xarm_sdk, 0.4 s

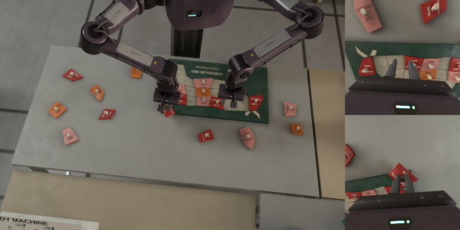R 402 -189 80, 0 -1 -100, -36 -93 1, 12. L 424 87 78, 0 0 -100, -33 -95 0, 30. Base. Camera 1060 -284 1345, -44 8 -90, 16 99 1
right.set_servo_cartesian([402.5, -189.3, 80.2, 179.7, -0.2, -21.1])
right.set_gripper_position(94)
left.set_servo_cartesian([423.5, 86.5, 78.2, 179.9, 0.1, -19.0])
left.set_gripper_position(234)
base.move(0.0, 0.0, 0.0)

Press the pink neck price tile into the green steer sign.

right.set_servo_cartesian([351.1, -76.9, 79.9, 179.9, 0.2, 2.5])
right.set_gripper_position(3)
left.set_servo_cartesian([523.9, 135.0, 64.8, 180.0, -0.2, -20.9])
